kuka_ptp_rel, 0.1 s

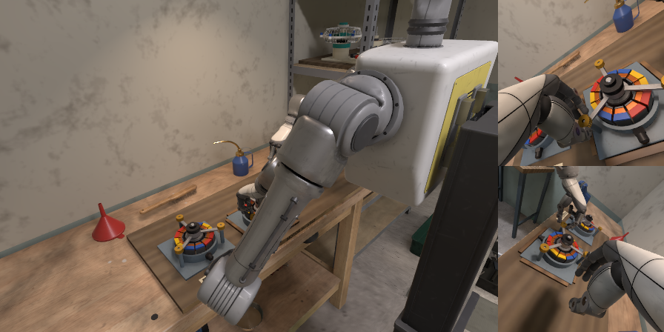R joints 66 61 -90 123 77 -32 -11, 512 -117 171, 0 0 -100, 9 100 0, 40, tips 14 22 134, 25 79 136, 6 79 135, -11 44 71. L joints 11 34 -63 133 -11 -97 76, 417 132 105, 0 0 -100, -99 -12 0, 23, tips 15 -30 134, 26 -69 136, 7 -69 136, -11 -43 71. Torso joints 933. Base. Camera -173 654 709, 67 -58 -47, -67 -74 -4

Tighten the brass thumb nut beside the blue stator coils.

R: PTP_REL {A1 -0.04, A2 -0.03, A3 -0.02, A4 -0.05, A5 -0.02, A6 0.03, A7 -0.04}
R: GRIP(39.8)
L: PTP_REL {A1 0.57, A2 1.34, A3 -0.56, A4 0.35, A5 1.04, A6 1.81, A7 -0.84}
L: GRIP(3.9)
L: SET_thumb({thumb_x 0.1, thumb_y -2.1, thumb_z -0.1})
L: SET_index({index_x 0.0, index_y 2.2, index_z 0.1})
